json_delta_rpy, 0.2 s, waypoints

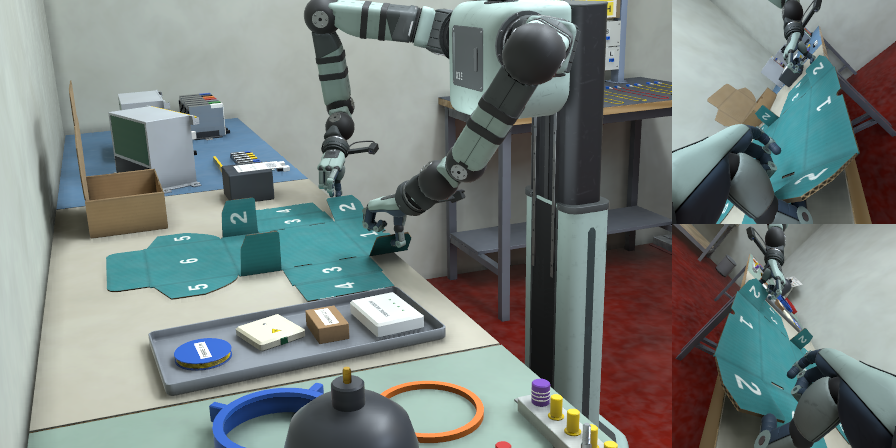R 383 -164 44, 15 28 -95, 47 82 31, 32, tips 13 8 91, 13 70 91, 5 37 62, -9 34 55. L 386 155 44, 16 -27 -95, -48 82 -31, 32, tips 12 -8 91, 13 -70 92, 5 -36 62, -8 -34 56. Base. Camera 871 1570 537, -26 -92 -29, -96 29 -5

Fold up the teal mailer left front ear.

{"right": {"position": {"x": 0.6, "y": 16.7, "z": 11.5}, "rotation": {"roll": 0.1, "pitch": 0.1, "yaw": 0.0}, "grip": 0.39, "thumb": {"thumb_x": 0.3, "thumb_y": 0.5, "thumb_z": -0.1}, "index": {"index_x": -0.8, "index_y": 0.1, "index_z": 0.5}, "middle": {"middle_x": 0.1, "middle_y": -0.4, "middle_z": 0.4}, "ring": {"ring_x": 0.0, "ring_y": 0.0, "ring_z": -0.1}}, "left": {"position": {"x": -0.2, "y": -16.7, "z": 11.9}, "grip": 0.39, "thumb": {"thumb_x": 1.0, "thumb_y": -0.3, "thumb_z": -0.1}, "index": {"index_x": 0.3, "index_y": -0.3, "index_z": 0.0}, "middle": {"middle_x": 0.1, "middle_y": 0.4, "middle_z": 0.4}, "ring": {"ring_x": 0.0, "ring_y": -0.1, "ring_z": 0.0}}}
